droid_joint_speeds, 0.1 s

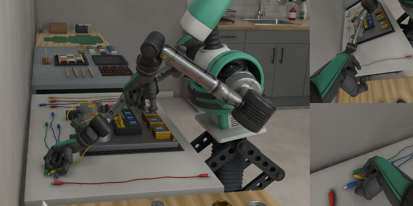R joints 82 -24 -89 31 25 -68 130, 663 175 2, 40 36 -85, 67 -74 0, 11, tips 18 28 106, 18 65 107, 7 44 74, -10 41 66, -22 39 59. L joints 73 80 -32 101 114 -107 -41, 401 372 262, -14 16 -98, -32 93 20, 11, tips 17 -28 107, 17 -66 108, 6 -43 74, -10 -40 66, -21 -39 59. Torso joints 196. Base. Camera 705 1623 680, -24 -93 -29, -97 24 4

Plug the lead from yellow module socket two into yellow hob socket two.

[0.00, 0.00, 0.00, 0.00, 0.00, 0.00, 0.00, 0.88, 0.000, 0.000, 0.000, 0.000, 0.000, 0.000, 0.000, 0.000, 0.000, 0.000, 0.000, 0.000, 0.000, 0.000, 0.000, 0.00, 0.00, 0.00, 0.00, 0.00, 0.00, 0.00, 0.88, 0.000, 0.000, 0.000, 0.000, 0.000, 0.000, 0.000, 0.000, 0.000, 0.000, 0.000, 0.000, 0.000, 0.000, 0.000, 0.000, 0.000, 0.000, 0.00]
